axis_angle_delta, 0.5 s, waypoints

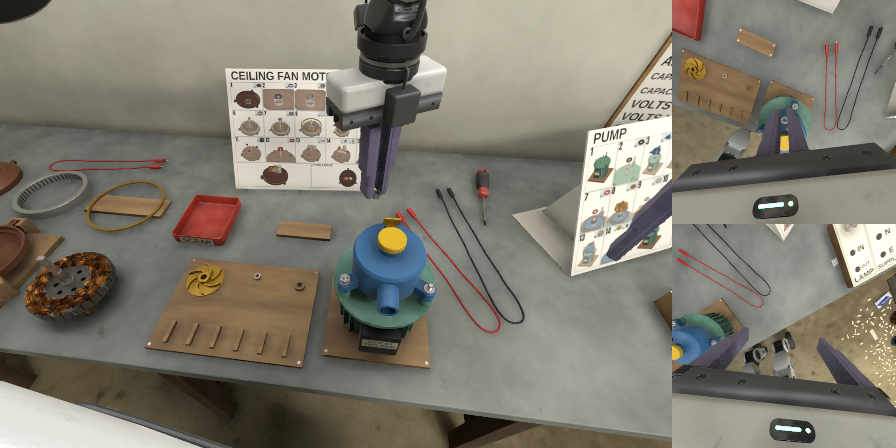R 380 -281 307, 0 0 -100, -50 -86 0, 128. L 493 55 264, 1 0 -100, 63 -78 0, 12. Base. Head 15 48. Camera 146 19 560, 65 18 -74, 26 -97 0

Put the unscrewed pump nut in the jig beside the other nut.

right position: 0.0 0.1 0.0; rotation: -1.00 -0.01 0.08 0.1
left position: -6.0 12.1 -0.1; rotation: 0.00 0.00 -1.00 55.9; gripper: 0.0
base: 0.0 0.0 0.0
head: 0.1 0.0
